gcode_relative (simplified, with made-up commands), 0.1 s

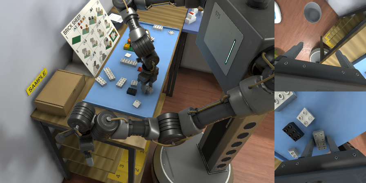R 330 -189 29, 0 0 -100, -79 -61 0, 45. L 638 162 112, 0 0 -100, 0 -100 0, 110. Base. Camera 562 614 927, -14 -65 -75, -98 18 3

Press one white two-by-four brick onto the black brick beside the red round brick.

T1 G91 G1 X0.1 Y-0.4 Z0.0 A0.0 B0.0 C0.0 S5.2
